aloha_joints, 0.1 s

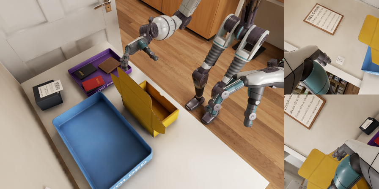R joints 18 20 -8 120 49 -29 64, 669 -93 213, 38 93 -2, 93 -38 -1, 119, tips 21 -14 152, 30 130 154, 6 130 155. L joints 47 75 -23 125 35 -38 16, 712 367 372, 70 16 -70, -64 57 -51, 119, tips 21 14 152, 30 -130 154, 6 -130 154. Torso joints 509. Base. Camera 1051 423 834, -35 -47 -81, -77 63 -4
[0.815, 1.314, -0.402, 2.186, 0.619, -0.668, 0.283, 1.00, 0.021, 0.014, 0.152, 0.030, -0.130, 0.154, 0.006, -0.130, 0.154, 0.319, 0.348, -0.137, 2.088, 0.862, -0.501, 1.126, 1.00, 0.021, -0.014, 0.152, 0.030, 0.130, 0.154, 0.006, 0.130, 0.155, 0.509, 0.000, 0.000, 0.000]

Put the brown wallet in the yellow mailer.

[0.815, 1.314, -0.402, 2.186, 0.618, -0.668, 0.283, 1.00, 0.021, 0.012, 0.152, 0.030, -0.128, 0.154, 0.006, -0.129, 0.154, 0.326, 0.361, -0.144, 2.086, 0.867, -0.502, 1.117, 1.00, 0.021, -0.012, 0.152, 0.030, 0.128, 0.154, 0.006, 0.129, 0.155, 0.509, 0.000, 0.000, 0.000]
